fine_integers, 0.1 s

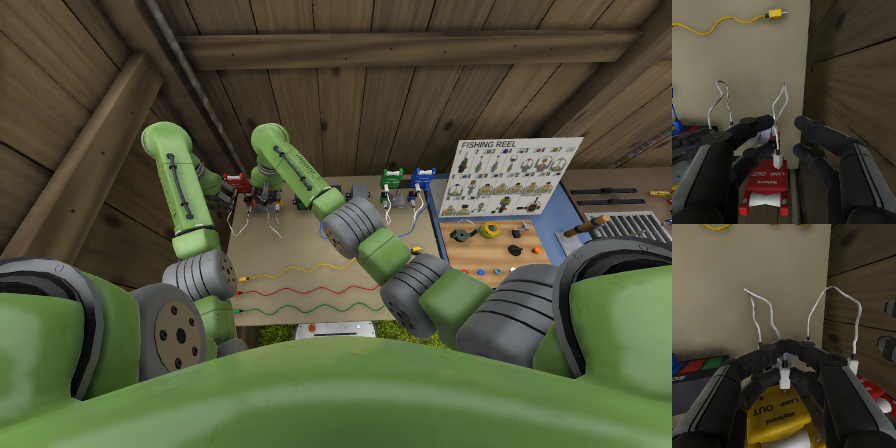R 522 222 164, -5 32 -95, -1 95 32, 0, tips 19 -2 145, 18 6 147, -18 11 146, -18 -10 146. L 481 344 205, 2 -1 -100, 1 100 -1, 22, tips 18 19 147, 18 -19 146, -18 -19 147, -18 19 147. Base. Camera 94 0 813, 45 -2 -89, -4 -100 0
52207,22216,16376,235,-30571,-4960,0,1875,-214,14499,1842,588,14710,-1842,1134,14564,-1842,-1021,14568,48147,34414,20463,174,31264,-91,2177,1831,1868,14677,1842,-1909,14641,-1842,-1948,14664,-1842,1908,14687,0,0,0

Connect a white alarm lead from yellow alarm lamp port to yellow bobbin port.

53053,22093,16632,213,-30606,-4976,0,1847,3438,11453,1842,-4607,9438,-1842,-3900,9977,-1842,4041,9934,48234,34424,20406,176,31280,-102,2173,1852,1831,14697,1842,-1942,14617,-1842,-1979,14671,-1842,1845,14719,3,-4,-3
